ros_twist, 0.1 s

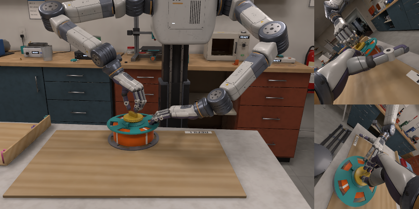R 362 -244 935, 1 -1 -100, 33 94 0, 20, tips 15 29 124, 21 65 126, 4 64 125, -12 65 122, -28 67 109. L 414 -112 857, -15 -38 -91, 35 84 -41, 86, tips 120 -12 55, 21 -110 122, 1 -115 122, -14 -120 116, -34 -118 92. Base. Camera 1322 -275 1280, -94 12 -33, 12 99 1

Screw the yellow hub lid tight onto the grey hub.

right_twist: {linear: {x: -0.003, y: -0.018, z: 0.001}, angular: {x: -0.01, y: 0.04, z: 1.57}}
right_gripper: {position: 0.021}
right_thumb: {thumb_x: 0.000, thumb_y: 0.000, thumb_z: 0.000}
right_index: {index_x: 0.000, index_y: 0.000, index_z: 0.000}
right_middle: {middle_x: 0.000, middle_y: 0.000, middle_z: 0.000}
right_ring: {ring_x: 0.000, ring_y: 0.000, ring_z: 0.000}
right_little: {little_x: 0.000, little_y: 0.000, little_z: 0.000}
left_twist: {linear: {x: 0.000, y: 0.000, z: 0.000}, angular: {x: 0.00, y: 0.00, z: 0.00}}
left_gripper: {position: 0.071}
left_thumb: {thumb_x: 0.000, thumb_y: 0.000, thumb_z: 0.000}
left_index: {index_x: -0.002, index_y: -0.011, index_z: 0.003}
left_middle: {middle_x: 0.000, middle_y: 0.000, middle_z: 0.000}
left_ring: {ring_x: 0.000, ring_y: 0.000, ring_z: 0.000}
left_little: {little_x: 0.000, little_y: 0.000, little_z: 0.000}
cmd_vel: {linear: {x: 0.000, y: 0.000}, angular: {z: 0.00}}
